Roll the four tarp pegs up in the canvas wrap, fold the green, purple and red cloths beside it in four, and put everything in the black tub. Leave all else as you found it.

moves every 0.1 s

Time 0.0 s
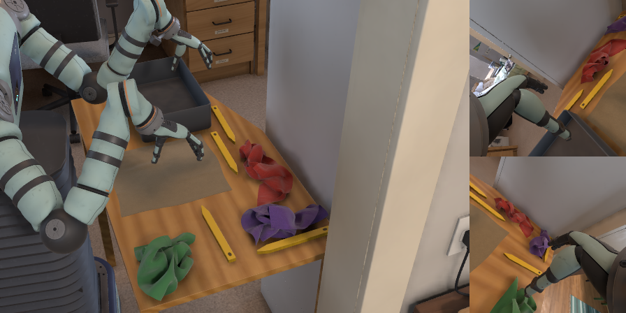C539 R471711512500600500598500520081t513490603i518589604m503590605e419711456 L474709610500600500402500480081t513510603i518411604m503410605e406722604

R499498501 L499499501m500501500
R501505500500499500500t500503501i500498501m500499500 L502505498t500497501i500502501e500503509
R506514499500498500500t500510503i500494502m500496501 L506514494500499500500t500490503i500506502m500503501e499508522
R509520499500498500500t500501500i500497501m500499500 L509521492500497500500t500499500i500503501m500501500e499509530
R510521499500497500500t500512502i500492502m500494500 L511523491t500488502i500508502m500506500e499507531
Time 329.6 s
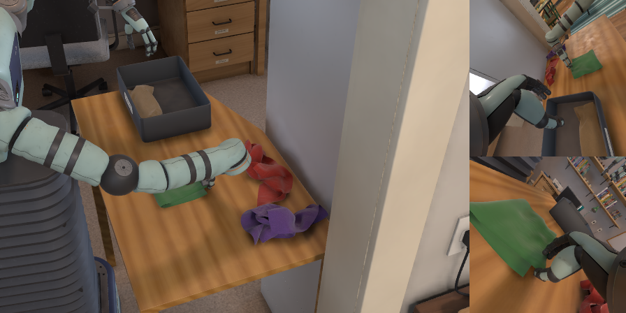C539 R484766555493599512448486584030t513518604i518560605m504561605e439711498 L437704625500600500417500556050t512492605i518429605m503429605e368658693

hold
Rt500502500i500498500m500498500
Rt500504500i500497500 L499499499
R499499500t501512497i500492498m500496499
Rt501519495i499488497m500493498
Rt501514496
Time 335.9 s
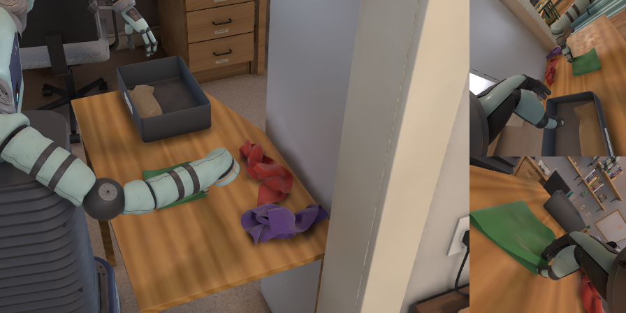C539 R482764547495599513468486594018t512524604i518555605m504555605e434714482 L437704625500600500417500556050t512492605i518429605m503429605e368658693

R499497499m500503500
R499494499t500497500i500503500m500502500
R499491499t500497500i500503500m500502500 L499499499500499500500t501499500
R499488499 L498501495500496499500t501500500i500501500m500501500
R499485499t500498500i500502500m500502500 L497503490500494498500t500499500i500502500m500502500
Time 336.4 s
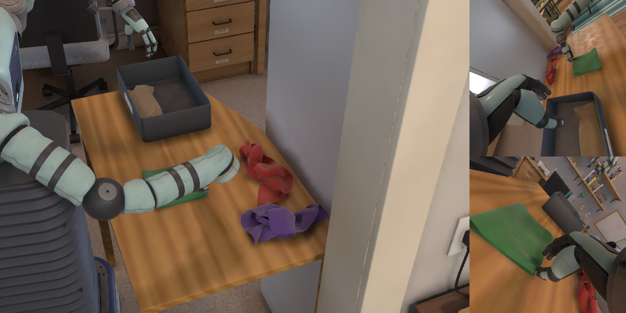C539 R482761546495599513468486594027t513520604i518559605m504559605e434713480 L437705624501600500415501553049t513491605i518429605m503429605e369659693

R500484498m500502500 L496507482499493498500t500496500i500503500
R500484497500501500500t500498500i500502500m500502500 L495511474499492498500t500498500i500502500m500502500
R499485495500506500500 L494514467499492498500t500495500i500503500m500502500
R499486492499512500500t500498500i500502500m500502500 L494516463499492498500t500501500i500501500m500501500
R498485488499514500500 L494518460499492498500t500500499m500501500
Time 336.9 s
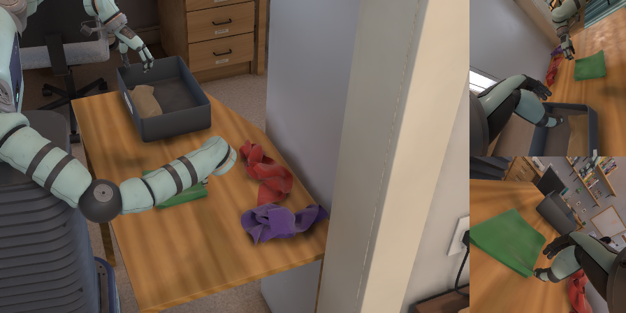C539 R482753544497599512477487596031t512517604i518561605m504561605e433710475 L435712609504600499409504541043t513488605i518433605m503432605e383664688

R497485484499514500500t500498500i500502500m500502500 L494520458499493498500t500501500
R497485481499514500500 L495521458499493498500t500499500i500501500m500501500
R498485479499514500500t500498500m500501500 L497521459499492498500m500502500
R498485477499514500500m500501500 L499520463499492498500t500495500i500503500
R497486476499514500500t500498500i500501500m500502500 L500518467499492498500t500498500i500501500
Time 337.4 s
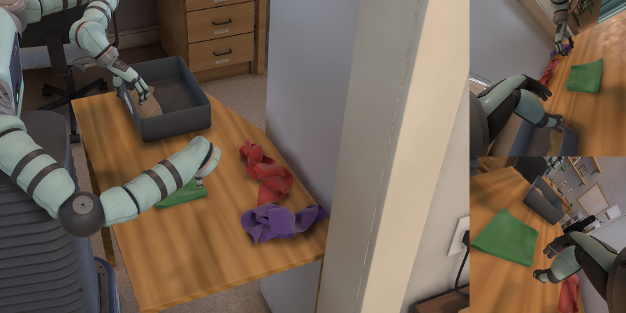C539 R482746534500599511504489599036t512515604i518563605m504564605e426706461 L434724587508600498404508527040t513487604i518434605m503434605e408675669

R497487476499514501500m500501500 L502517471499492497500t500496500i500503500m500501500
R497487476499513500500t500498500i500502500m500502500 L503517474500491496500t500499500i500501500
R497488478499513500500m500501500 L504518475500491495500t500501500m500501500
R498489480499514500500m500501500 L505518475499491495500t500501500m500501500
R498490482500514500500 L506519476499491495500
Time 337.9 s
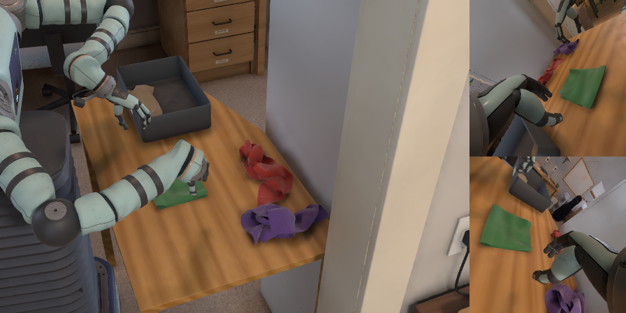C539 R481740520503600509530491595040t512513604i518565605m504566605e418699449 L437734572515599500402515511037t513485604i518436605m503435605e420685648

R498490483501513499500t501499500i500501500m500501500 L506519477500491495500i500501500
R498491484501513499500 L505518478500491495500m500501500
R498492484502513499500i500501500 L505518479499491495500m500501500e503516467
R498492484502513499500t500499500e487485488 L505518480499491495500t500499500m500501500e500517469
R498492484501513499500i500501500m500501500 L505516482500491495500i500501500e495524472
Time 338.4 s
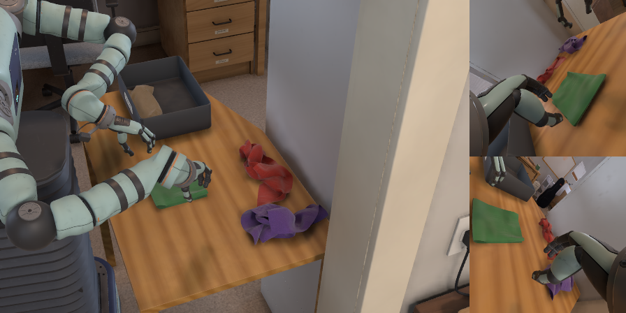C539 R481736511507599510553488584041t513512604i518566605m504567605e410691441 L441745559524597503403524493036t513485604i518437605m504436605e422695629

R498492485501513499500 L503516484500491495500t500495500i500504500m500501500e493526476
R498493486501513499500t500499500i500501500 L502515486499492495500t500499500i500501500m500501500e490528478
R499493485501513499500 L503514488500493495500e487530482
R499494485502513498500t500499500i500501500m500501500 L502513490501493494500t500501500m500501500e484530483
R499495486502513498500t500499500 L501513492501493494500e483528484
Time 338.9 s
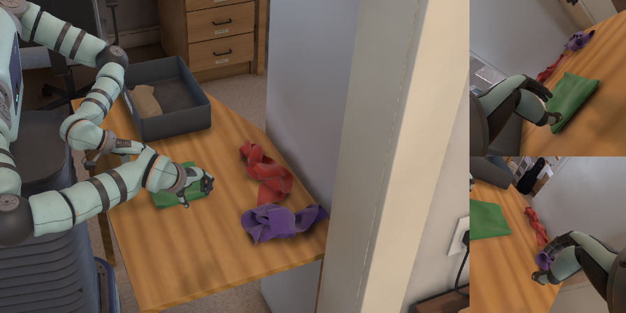C539 R481733502512599511572484568043t513511604i518567605m503568605e403683436 L444754552532595508408533479033t513484605i518438605m504438605e416711617

R498495488501512499500 L500511494501494494500t500499500e484524486
R498496493500508500500 L499505497e490514491
R499498498500503500500 L499501500500499499500e497504497
hold
hold
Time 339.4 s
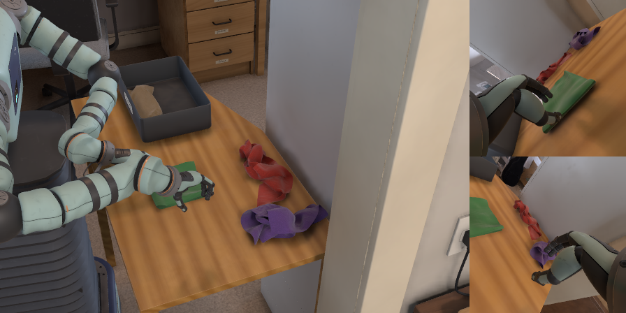C539 R481732498514599510579483559044t513511604i518568605m503568605e401680435 L444758550536593511411538474032t513483605i518438605m504438605e411718613

hold
hold
R498497501
R498497502 L499498502
hold
hold
